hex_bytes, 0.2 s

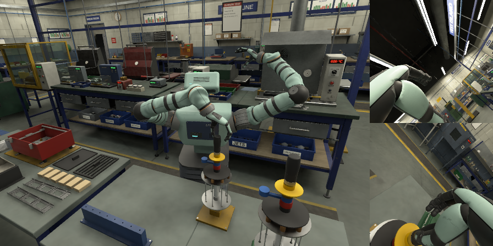R 131 400 784, 0 100 0, 90 0 -44, 38, tips 13 14 104, 20 64 105, 5 64 105. L 338 152 1343, -69 50 52, 37 87 -33, 81, tips 13 10 103, 18 -89 104, 3 -90 105. Base. Camera 812, -2 39 92, 100 4 0

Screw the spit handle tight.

73B7C48038008008008BB7F17F88018008008008008008007F87FE8018008008000008008008008008008008008008007FD803803
